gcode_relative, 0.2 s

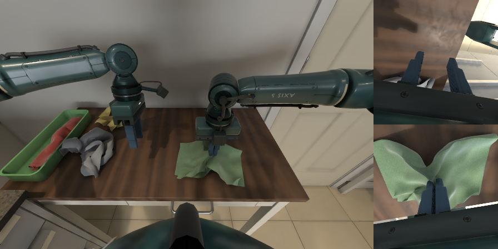R 398 -81 915, -1 -1 -100, 1 -100 1, 2. L 398 144 971, -25 0 -97, -97 -1 25, 40. Base. Head 0 42. Camera 113 0 1282, 74 0 -67, 0 -100 0

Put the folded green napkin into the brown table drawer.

T1 G91 G1 X0.0 Y-0.1 Z3.2 A0.0 B0.0 C0.0 S3.2
